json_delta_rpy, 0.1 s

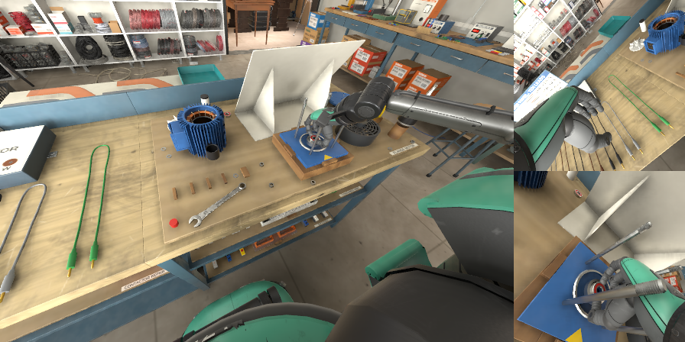R 441 -403 64, 1 -13 -99, 100 1 1, 15, tips 17 26 107, 17 67 108, 6 45 63, -10 42 56, -22 41 51. L 378 325 275, -1 0 -100, -98 18 1, 40, tips 15 -19 124, 21 -74 126, 4 -75 125, -12 -75 122, -27 -77 109. Base. Head -25 43. Camera 135 -35 416, 56 -31 -77, -41 -91 6

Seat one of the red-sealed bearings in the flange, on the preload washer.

{"right": {"grip": 0.01, "thumb": {"thumb_x": 0.0, "thumb_y": -6.0, "thumb_z": 2.5}, "index": {"index_x": -1.0, "index_y": 6.0, "index_z": 2.5}}}
